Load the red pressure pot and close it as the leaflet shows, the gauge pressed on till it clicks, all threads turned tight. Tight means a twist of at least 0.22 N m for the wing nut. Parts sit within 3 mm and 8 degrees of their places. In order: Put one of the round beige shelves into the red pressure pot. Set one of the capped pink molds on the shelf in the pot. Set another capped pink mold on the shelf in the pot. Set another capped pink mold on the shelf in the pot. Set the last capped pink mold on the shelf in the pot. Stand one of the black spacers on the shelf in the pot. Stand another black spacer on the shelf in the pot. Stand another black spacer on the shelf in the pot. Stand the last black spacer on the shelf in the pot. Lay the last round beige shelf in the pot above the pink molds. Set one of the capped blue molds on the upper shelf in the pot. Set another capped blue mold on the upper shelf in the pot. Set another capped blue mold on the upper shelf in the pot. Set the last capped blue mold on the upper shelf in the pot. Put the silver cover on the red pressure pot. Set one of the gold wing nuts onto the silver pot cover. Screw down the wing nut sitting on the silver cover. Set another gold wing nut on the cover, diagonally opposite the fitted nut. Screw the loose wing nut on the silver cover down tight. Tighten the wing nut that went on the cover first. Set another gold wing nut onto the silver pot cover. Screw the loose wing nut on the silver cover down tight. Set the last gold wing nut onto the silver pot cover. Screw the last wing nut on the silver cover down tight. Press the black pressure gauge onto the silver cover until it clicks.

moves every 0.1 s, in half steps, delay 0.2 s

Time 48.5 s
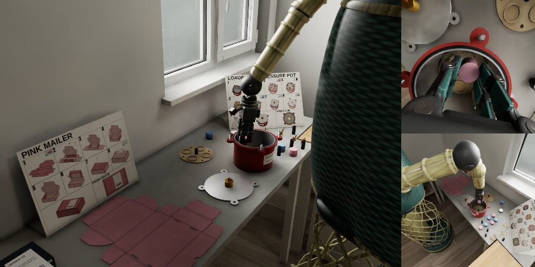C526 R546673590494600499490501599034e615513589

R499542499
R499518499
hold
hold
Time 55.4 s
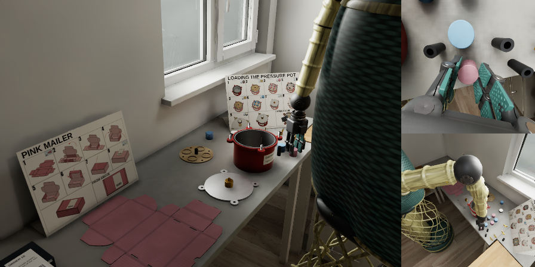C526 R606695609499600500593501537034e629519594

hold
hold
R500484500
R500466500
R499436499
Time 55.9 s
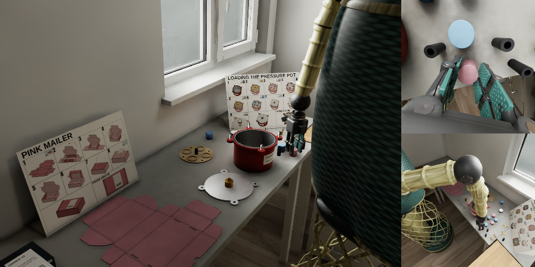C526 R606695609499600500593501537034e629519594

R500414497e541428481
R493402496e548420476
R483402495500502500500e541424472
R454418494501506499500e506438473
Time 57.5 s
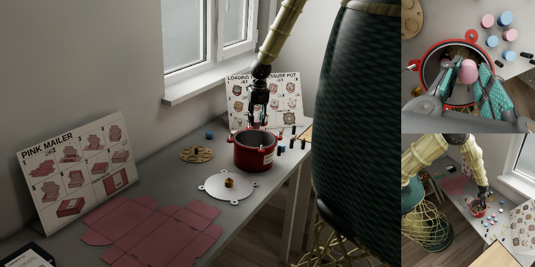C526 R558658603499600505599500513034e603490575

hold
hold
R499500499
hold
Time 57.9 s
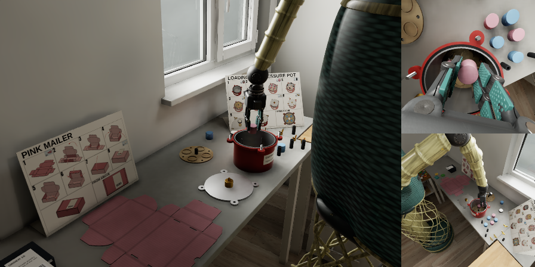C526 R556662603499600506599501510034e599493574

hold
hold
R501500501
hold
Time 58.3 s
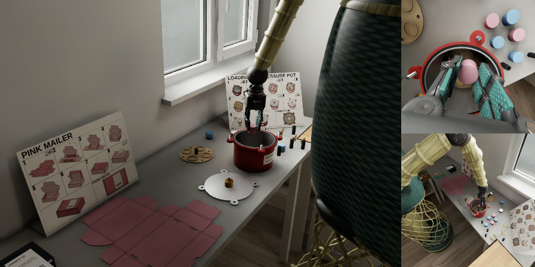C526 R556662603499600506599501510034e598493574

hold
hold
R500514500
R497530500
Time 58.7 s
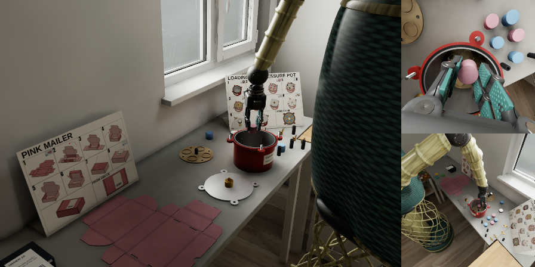C526 R556662603499600506599501510034e599494575

R496554502
R496570502e465560512
R499580501e465566512
R500578500e465566509
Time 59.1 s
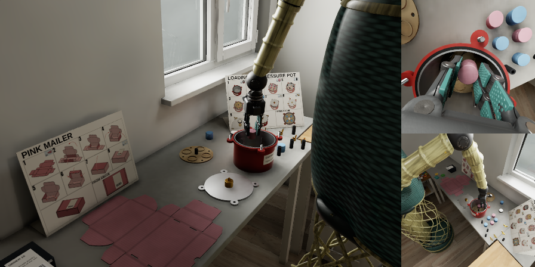C526 R555671603499600506599500510034e596499576

R501562499e471554506
R500540500e479536503
R500518500e492514500
Re497504500
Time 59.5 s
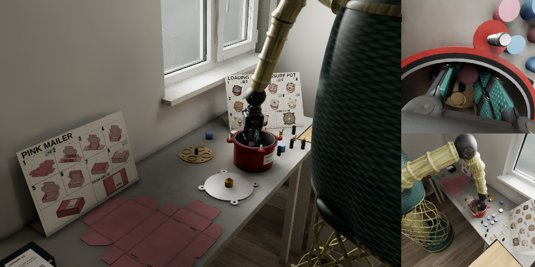C526 R555686603499600506599501510034e589513579

hold
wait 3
R499498499
hold
hold
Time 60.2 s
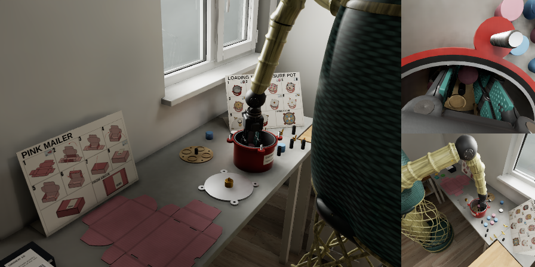C526 R555688603499600506599501510034e588515579

hold
R501502499
R503504500
R501506499
R500504500
R500504500
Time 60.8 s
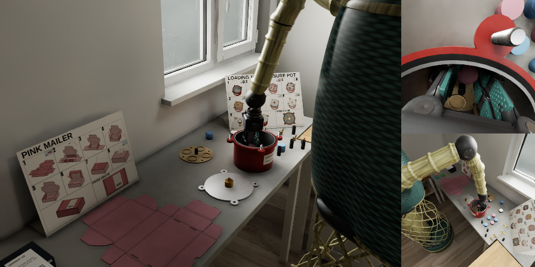C526 R556688603499600506599501510034e588515579

R500504497
R500504497
R501504499
hold
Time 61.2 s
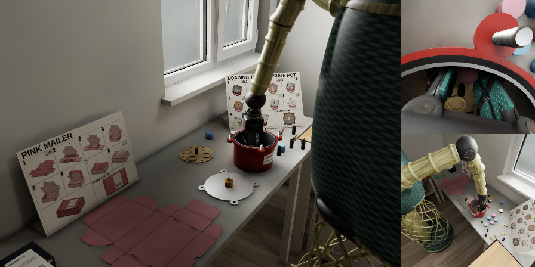C526 R556689603499600506599501510034e587516579

hold
R499498499
hold
hold
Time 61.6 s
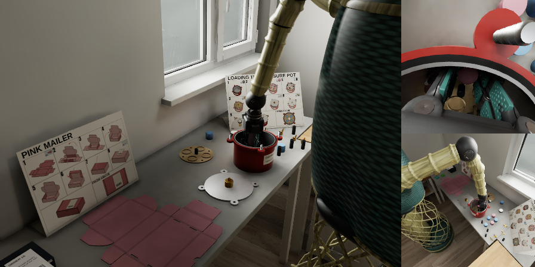C526 R556690603499600506599501510034e587517579

hold
R500500500500502500510
R500500500500502500508
hold
hold
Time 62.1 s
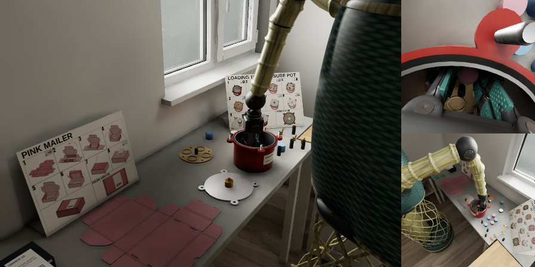C526 R556690603499600506600501510037e587517579

R500492500
R500476500
R500450497
R500422497e532434491
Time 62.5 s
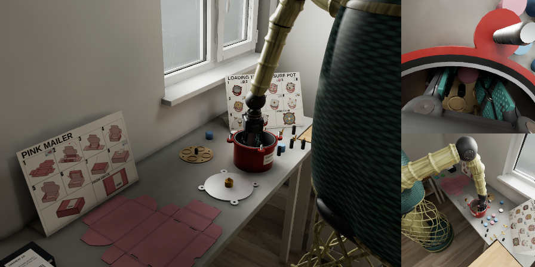C526 R556689603499600506600501509042e587516579

R500404500500498500500e548422492
R502398504500494500500e558420493
R503408521499476499500e578440509
R510432546498450496500e608478535
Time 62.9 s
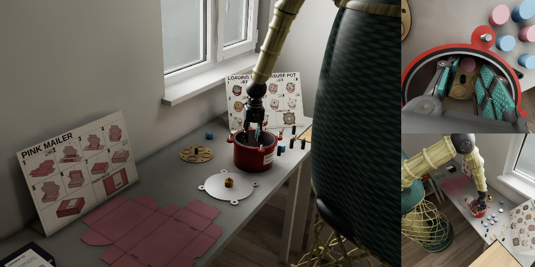C526 R556674603499600507599501510042e593503577

R512458570498428496507
R517484583497416495500
R516498584497412495500
R514502580497412497500e597570547
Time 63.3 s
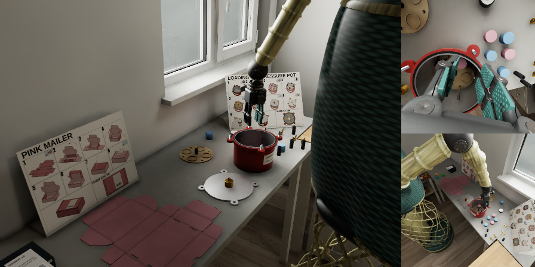C526 R557658612499600506590499543042e614496582

R514506572497412497500e583572540
R513524557500410497500e558574531
R509546541499406499500e538578526
R504568522499404499500e520584523
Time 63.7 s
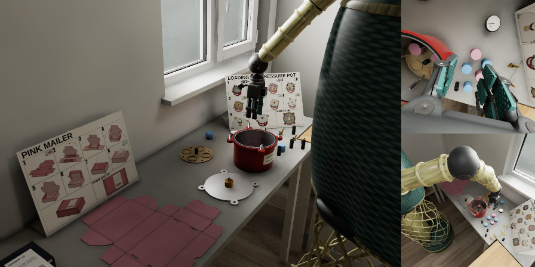C526 R561659629499600502545499589049e635511592

R500578508499406499500e508580518
R499576501499416499500e502574513
R499562499500432500500e498558509
R497542497500454500500e496538504
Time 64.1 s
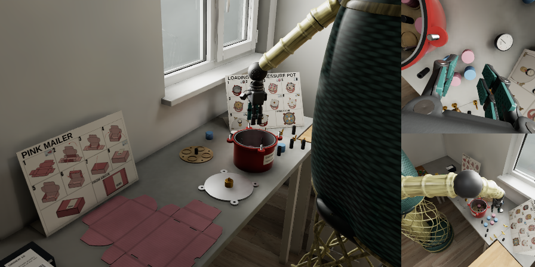C526 R562672635500600500476500597049e640529597

R497524497500472500500e500526503
R497510497e501514501
R500502497501496501500
hold
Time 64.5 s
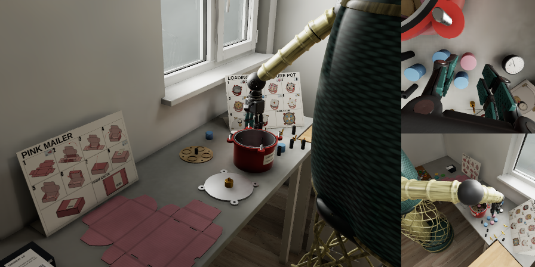C526 R562682635500600499441501581049e640539599

hold
R500514500
R499530499
R499540499
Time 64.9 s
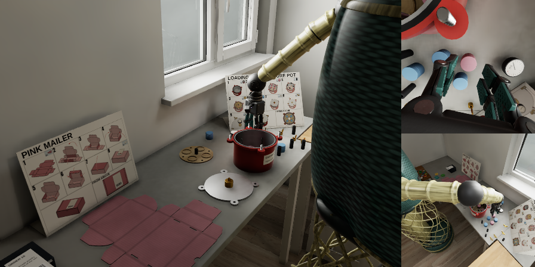C526 R562683635500600499440500580049e640540599

R497542500
R499540499
R499530499
R500516497
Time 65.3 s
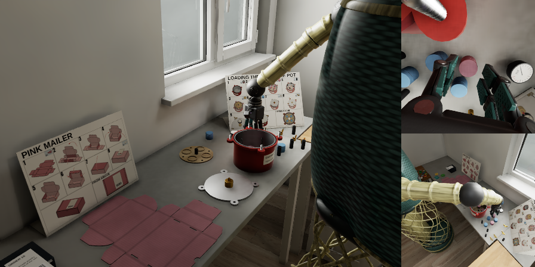C526 R562691635500600499440501580049e637545599

R500504500
hold
R500498500500502500483
hold
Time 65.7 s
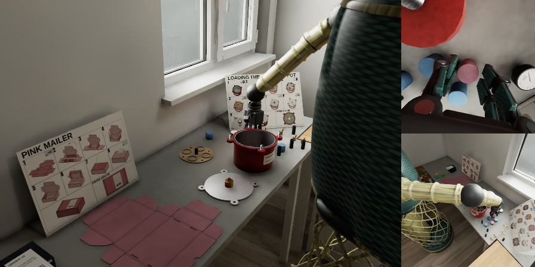C526 R562695635500600499440500580049e636548599

hold
R499500499
hold
hold
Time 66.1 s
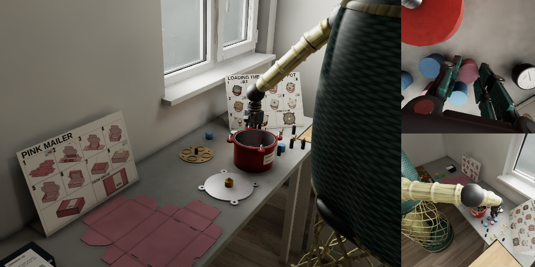C526 R562695635500600499441501580034e636548599

R499484499500500500496
R499462499
R500430500e524456500
R500408497e534444498
R500394497
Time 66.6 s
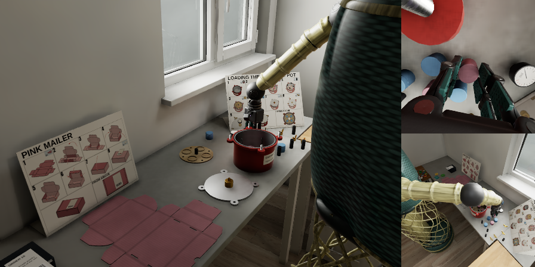C526 R562691635500600500441500580034e636545599

R501392496499498499500
R499394489499494499500
R497404473499488499500e532438488
R496432445499476499500e531454490
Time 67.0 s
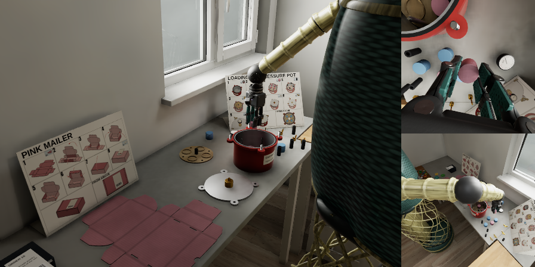C526 R562670635500600500440500580034e644530598

R497460417496462499500
R495482398496454499500
R491490393497452500500
R491494390497452500500e501484496
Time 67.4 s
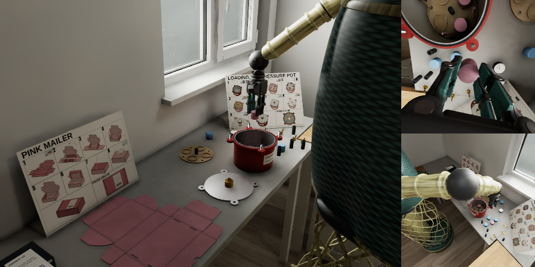C526 R561655624500600499427501568034e650519595

R493494391494450500500e500490497
R494498393494450500500e491492498
R492502396496450502500e486494498
R491522411496450502500e476510503
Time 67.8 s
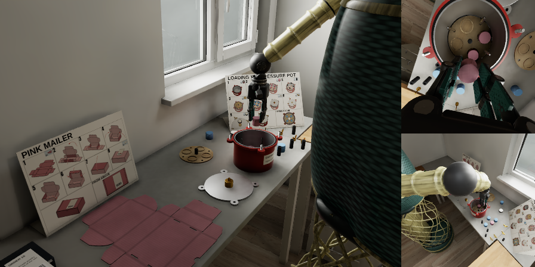C526 R560653600501600497407502537034e649514594

R494540435496452502500e475526507
R497544465496464502500e479532508
R499534489497478500500e490528508
R501518499e496516504
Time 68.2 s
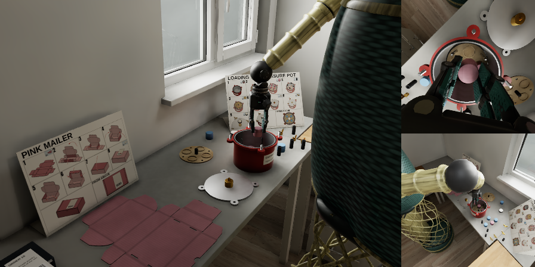C526 R558657581501600494400501500034e645516594

R500506500501498501500
hold
R499498499500500500500
R500498500
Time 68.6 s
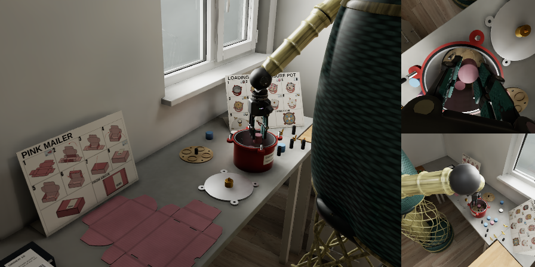C526 R558662580501600494401501490034e643519595

hold
R501502499
R501514499
R501530499
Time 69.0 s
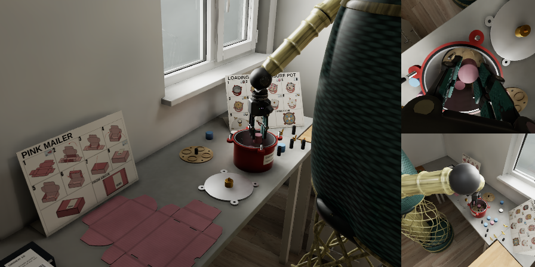C526 R558662580501600494401501490034e643519595

R500552500
R500572500e474548508
R501582499e475560510
R501580499
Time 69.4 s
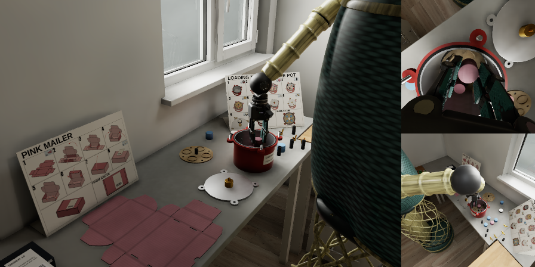C526 R558669579501600493401501490034e640523596

R499562499
R499542499
R499520499
hold
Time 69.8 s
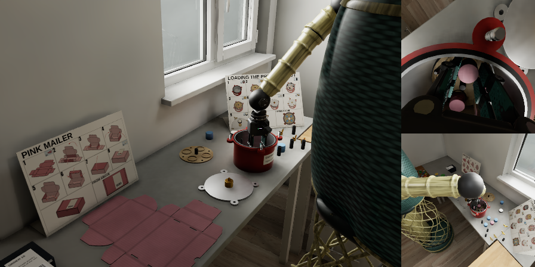C526 R559685579501600493401501490034e634534598

hold
R501500499
R500504497
R499506499
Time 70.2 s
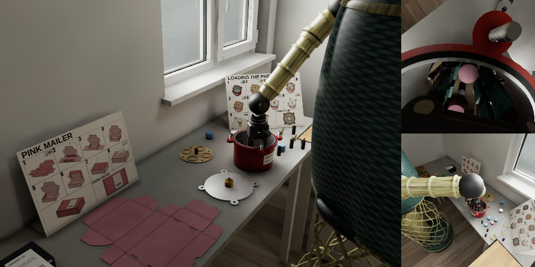C526 R558688579501600494401500490034e633536598

R500504500
R500504500
R500504500
R500504500
